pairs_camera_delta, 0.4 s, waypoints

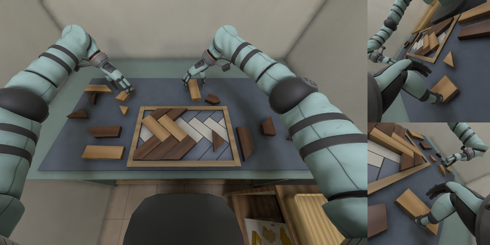R 50 -174 571, 0 53 85, -99 10 -6, 57, tips 13 4 104, 20 74 105, 6 74 106. L -273 -146 546, 2 54 84, -92 -33 22, 57, tips 13 -4 104, 20 -74 105, 6 -74 105. Base. Head 0 45. Camera 449, 0 -53 -85

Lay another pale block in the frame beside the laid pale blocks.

R: position x=+1 y=+0 z=+0 rotation rx=+0.1 ry=+0.1 rz=+0.1 grip=+1 thumb thumb_x=+0 thumb_y=+1 thumb_z=+0 index index_x=+0 index_y=+0 index_z=+0 middle middle_x=+0 middle_y=+0 middle_z=+0 | L: position x=-11 y=-3 z=+8 rotation rx=+0.4 ry=-1.6 rz=-0.7 grip=+1 thumb thumb_x=+0 thumb_y=+0 thumb_z=+0 index index_x=+0 index_y=+0 index_z=+0 middle middle_x=+0 middle_y=+0 middle_z=+0 | base forward=+0 left=+0 turn_left=+0.0
